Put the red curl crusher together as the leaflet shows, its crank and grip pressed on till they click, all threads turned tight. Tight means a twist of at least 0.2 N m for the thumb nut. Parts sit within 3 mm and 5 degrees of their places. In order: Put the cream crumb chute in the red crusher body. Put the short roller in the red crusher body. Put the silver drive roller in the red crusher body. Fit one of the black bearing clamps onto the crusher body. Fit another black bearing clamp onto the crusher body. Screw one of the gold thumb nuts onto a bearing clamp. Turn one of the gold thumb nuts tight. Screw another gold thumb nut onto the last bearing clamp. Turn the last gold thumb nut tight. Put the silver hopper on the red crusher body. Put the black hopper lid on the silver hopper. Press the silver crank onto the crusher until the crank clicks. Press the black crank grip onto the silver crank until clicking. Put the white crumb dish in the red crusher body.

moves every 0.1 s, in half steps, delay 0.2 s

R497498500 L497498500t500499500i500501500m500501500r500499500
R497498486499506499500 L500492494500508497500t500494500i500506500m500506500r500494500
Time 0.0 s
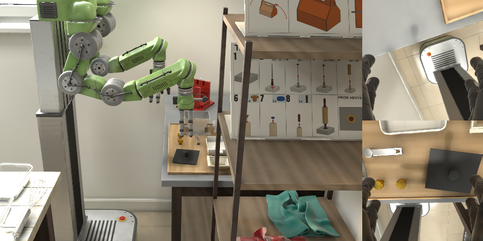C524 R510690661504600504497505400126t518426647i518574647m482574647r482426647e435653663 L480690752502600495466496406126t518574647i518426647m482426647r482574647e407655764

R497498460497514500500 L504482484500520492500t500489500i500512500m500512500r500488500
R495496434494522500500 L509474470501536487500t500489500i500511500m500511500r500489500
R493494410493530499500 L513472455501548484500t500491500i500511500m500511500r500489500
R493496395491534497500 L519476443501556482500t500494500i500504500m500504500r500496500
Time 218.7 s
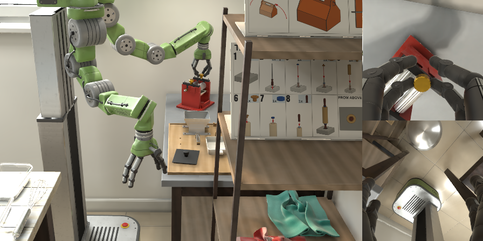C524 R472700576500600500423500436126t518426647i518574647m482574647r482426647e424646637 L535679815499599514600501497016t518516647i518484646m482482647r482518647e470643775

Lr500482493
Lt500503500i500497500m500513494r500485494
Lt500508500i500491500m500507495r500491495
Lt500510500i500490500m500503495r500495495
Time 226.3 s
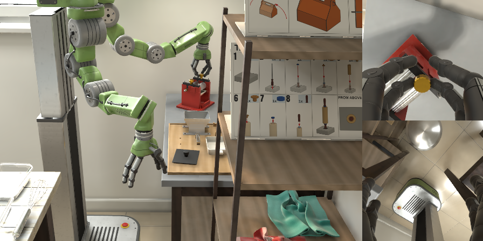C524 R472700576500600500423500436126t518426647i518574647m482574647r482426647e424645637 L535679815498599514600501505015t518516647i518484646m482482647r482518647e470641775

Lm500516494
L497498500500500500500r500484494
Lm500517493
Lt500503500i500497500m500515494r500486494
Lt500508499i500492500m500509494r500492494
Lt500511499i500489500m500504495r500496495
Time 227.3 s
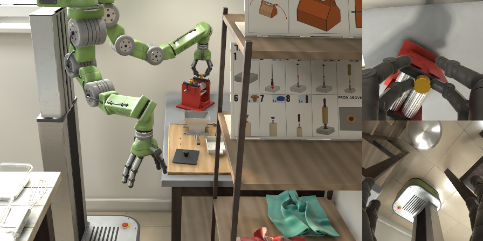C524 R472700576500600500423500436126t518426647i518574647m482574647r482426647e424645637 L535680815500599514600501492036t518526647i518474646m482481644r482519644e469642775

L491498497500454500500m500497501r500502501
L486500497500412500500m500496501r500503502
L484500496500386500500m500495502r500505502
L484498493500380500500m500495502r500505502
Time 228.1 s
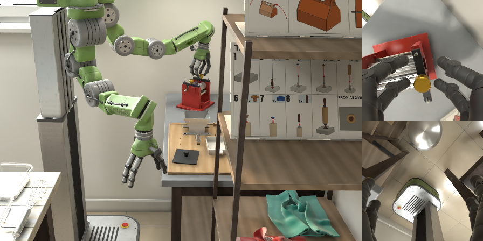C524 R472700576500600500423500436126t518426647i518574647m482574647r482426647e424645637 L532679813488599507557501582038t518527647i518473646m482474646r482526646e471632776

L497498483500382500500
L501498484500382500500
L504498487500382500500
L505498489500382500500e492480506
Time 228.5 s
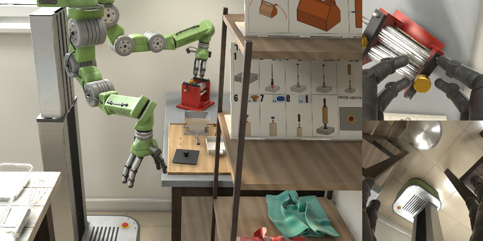C524 R472700576500600500423500436126t518426647i518574647m482574647r482426647e424645637 L531679810486599496477501597038t518527647i518473646m482473646r482527646e471624777

L508498489499382499500e490490504
L511498491499382499500e487500502
L511498494500382500500e487504499
Re501510499 L511500497500380500500
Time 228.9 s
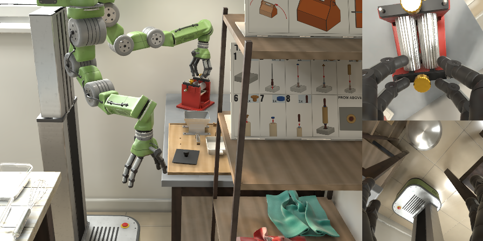C524 R472700576500600500423500436126t518426647i518574647m482574647r482426647e424644637 L533679807494599487412501547038t518527647i518473646m482473646r482527646e469621778

L513498501500382500500
L513500504500382500500e484508493
L513496507500382500500e486508492
L509498508500382500500e486510489
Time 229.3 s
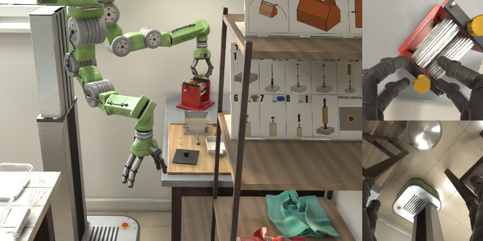C524 R472700576500600500423500436126t518426647i518574647m482574647r482426647e425646637 L536679807505599487406500465038t518527647i518473646m482473646r482527646e465622777

L507496513501382499500e487502487
Re500500500 L504500513501382499500e490500487
L500498514501382499500e494506489
L497500514500382500500e498506490
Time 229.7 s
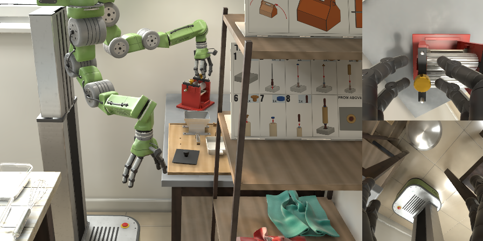C524 R472700576500600500423500436126t518426647i518574647m482574647r482426647e425646637 L539679809513599496463501407038t518527647i518473646m482473646r482527646e463623775

L495498514500382500500e503500491
L493498513500382500500e507500493
L489500511500382500500
L487498510500388500500t500497500i500503500m500502500r500498500
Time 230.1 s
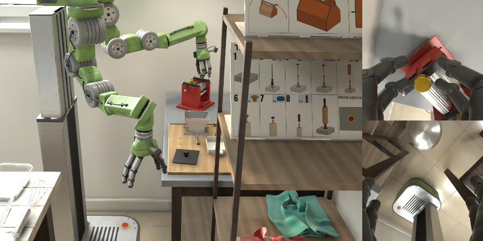C524 R472700576500600500423500436126t518426647i518574647m482574647r482426647e425646636 L539679813512599507545501411038t518527647i518473646m482473646r482527646e463623773

L490496504500428500500t500491500i500508500m500508500r500492500e508492497
Re500494500 L494498500501472501500t500497500i500502500m500502500r500498500
Lt500492497i500511497m500511497r500489497
Lt500497500i500502500m500502500r500498500
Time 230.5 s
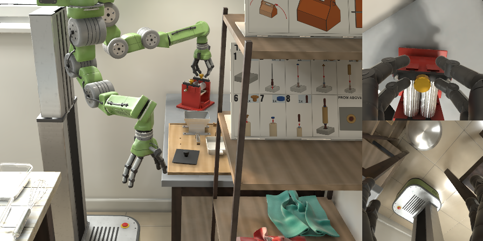C524 R472700576500600500423500436126t518426647i518574647m482574647r482426647e425646637 L537679815506599512589501455028t518521647i518477647m482477646r482523646e464622773

Lt500496501i500503501m500503501r500497501
Li500502501m500497501r500503501
Lt500493497i500512496m500512496r500488496
Lt500485492i500524489m500525489r500475489
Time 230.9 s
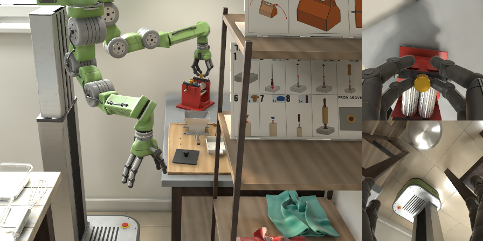C524 R472700576500600500423500436126t518426647i518574647m482574647r482426647e425645637 L537679814505599513589501455020t518517647i518481647m482480647r482520647e464621773

Lt500479489i500529484m500533484r500467484
L499498499501508499500t500487494i500518491m500530486r500470486
L503498497500546497500t500495499i500507498m500522492r500478492e496514501
L507498493499588499500t500510504i500487506m500502501r500499501
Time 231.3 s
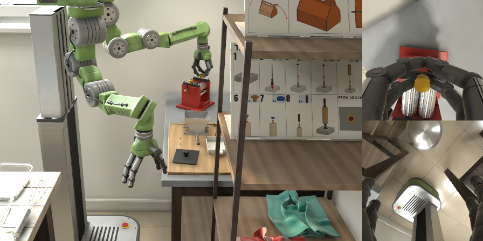C524 R472700576500600500423500436126t518426647i518574647m482574647r482426647e424645637 L537679814505599513589501454000t518507642i518497640m482482646r482517645e464622773

L507498490500612500500i500487505r500498501
Re501496499 L507500487500618500500e497520506
L503500486500620500500m500505500r500496500
L500500486500620500500
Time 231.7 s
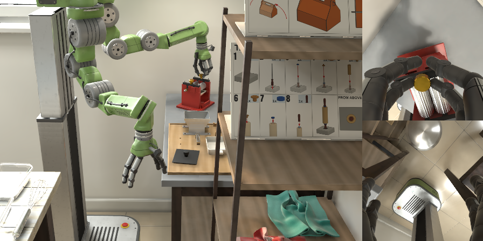C524 R471700576500600500423500436126t518426647i518574647m482574647r482426647e425646636 L539679813512599508546501411013t518515646i518486646m482481647r482519647e463626773

L497500486499620499500m500506499r500495499
L493500485499618499500t500499500i500500501m500506498r500494498
L491500486500618500500m500507498r500493498
L489500489500618500500i500501500r500493498
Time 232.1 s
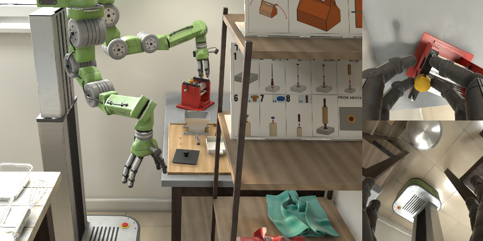C524 R472700576500600500423500436126t518426647i518574647m482574647r482426647e425646637 L539679809513599496464501407017t518517646i518483646m482481648r482519648e463627775

L486500492500618500500m500508498r500493498
L484500493500618500500m500508497r500492497
L484498496500618500500m500509497
L482498499499618501500r500491497
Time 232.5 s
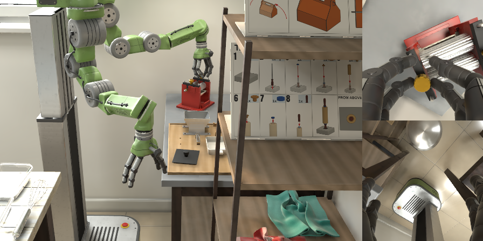C524 R472700576500600500423500436126t518426647i518574647m482574647r482426647e425646637 L536679807506599488406501465015t518516646i518484647m482481648r482519648e466627777

L483500503499618501500m500509497r500490497
L483500506500618500500m500510496
L485498507500618500500r500489497
L487498510500620500500m500511496r500489496
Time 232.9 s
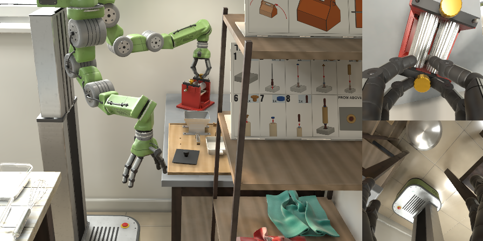C524 R472700576500600500423500436126t518426647i518574647m482574647r482426647e425646637 L533679807494599487411501546015t518516646i518484647m482482647r482519647e470627778

L490498513500620500500r500489496e511504494
L493498513500618500500r500488496e504502490
L496498513500618500500m500512496
L499498513500618500500r500488496
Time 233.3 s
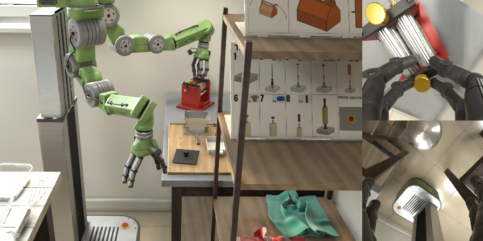C524 R472700576500600500423500436126t518426647i518574647m482574647r482426647e424645637 L531679810486599495476501597015t518516646i518484647m482481647r482518647e471628777

L503498514501618499500m500513495r500487495
L504498513501618499500
L507498510500618500500m500514495r500487495
L510498507500620500500r500486495
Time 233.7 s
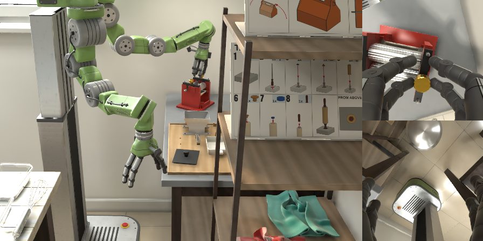C524 R472700576500600500423500436126t518426647i518574647m482574647r482426647e424645637 L532680813488599507556501583015t518516646i518484647m482481647r482518647e471635776

L511498505501618499500m500514495
L511498503501612499500m500515495r500485495
L507498501500572500500
L500498500500528500500m500516494
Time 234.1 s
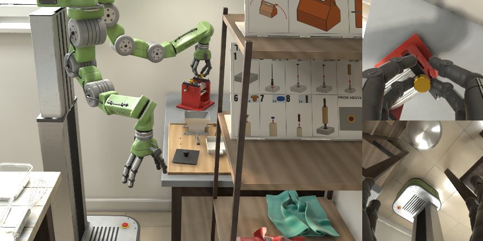C524 R472700576500600500423500436126t518426647i518574647m482574647r482426647e424645637 L534680815497599514599501514015t518516646i518484647m482482647r482518647e469642775

L497498500r500484494
hold
Lt500504500i500496500m500513494r500487494
Lt500509500i500491500m500507495r500493495
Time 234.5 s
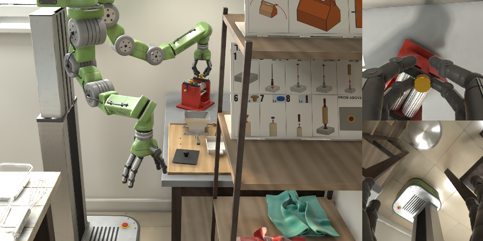C524 R472700576500600500423500436126t518426647i518574647m482574647r482426647e424645637 L535680815500599515600501492015t518516646i518484647m482482647r482518647e469642775

Lt500510501i500490500m500503496r500497496
Lm500501497r500498497
Lt500503500i500496500m500500498r500499498
Lm500499499r500500499
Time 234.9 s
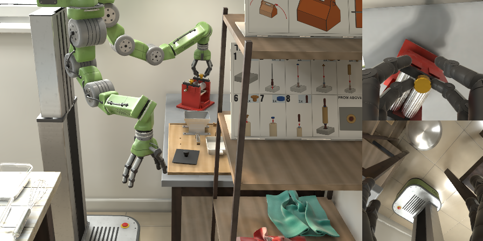C524 R472700576500600500423500436126t518426647i518574647m482574647r482426647e424645637 L535680815500599515600501492035t518526647i518475647m482481645r482520645e469643775

Lm500498500r500501500
Lm500497501r500502500
L497498500500494500500m500495502r500503501
L493498499500454500500m500494502r500505502
L486498497500408500500m500496502r500505502
